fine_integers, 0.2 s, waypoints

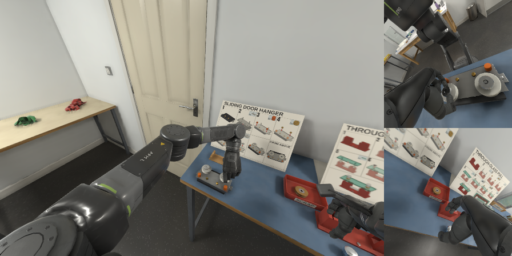R 437 -210 136, 0 0 -100, 98 -20 0, 56, tips 15 11 124, 24 82 125, 6 82 125, -10 40 66, -21 39 59. L 497 126 41, 0 1 -100, 95 31 0, 11, tips 19 -29 106, 17 -65 108, 6 -45 63, -10 -43 56, -22 -42 51. Base. Camera 79 46 577, 71 44 -54, 52 -85 -1
43711,-20959,13592,-24239,-19893,5,5577,1494,1137,12447,2352,8214,12537,629,8214,12535,-984,3988,6598,-2122,3902,5918,49722,12591,4079,-18409,-25382,-51,1145,1850,-2859,10645,1749,-6471,10786,641,-4538,6281,-1044,-4299,5555,-2215,-4163,5056,0,0,0

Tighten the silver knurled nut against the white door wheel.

43734,-20997,13565,-24251,-19883,13,5612,1499,1134,12447,2350,8232,12538,623,8213,12532,-994,4011,6551,-2098,3959,5846,49752,12479,4061,-14825,-27646,-169,1352,1850,-2659,10645,1749,-6670,10786,643,-4547,6282,-1066,-4322,5536,-2176,-4161,5046,-1,3,0
